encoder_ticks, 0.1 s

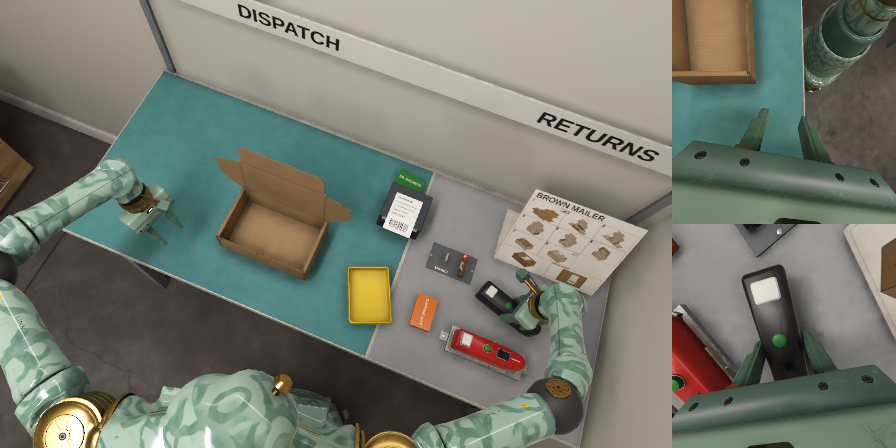R joints 86 69 -119 56 142 -64 -63, 440 -594 33, 12 17 -98, 80 -59 0, 53. L joints 104 51 -117 83 147 -85 -73, 485 288 154, -19 -34 -92, -87 49 0, 42. Torso joints 361. Base. Camera 125 -111 1235, 38 0 -93, 12 -99 5
3028,2833,696,2680,3664,1321,1334,53,3235,2630,715,2996,3723,1077,1215,42,361,0,0,2048

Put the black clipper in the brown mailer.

3029,2834,696,2683,3662,1321,1337,47,3235,2629,715,2995,3723,1077,1215,42,361,0,0,2048
